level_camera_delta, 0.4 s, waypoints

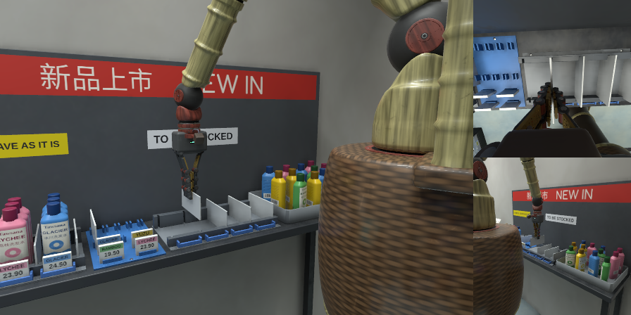R -135 247 902, 0 100 0, 87 0 49, 3. Base. Camera 368, 0 16 99, 100 0 0

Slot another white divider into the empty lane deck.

R500509501500500500497 B500500500
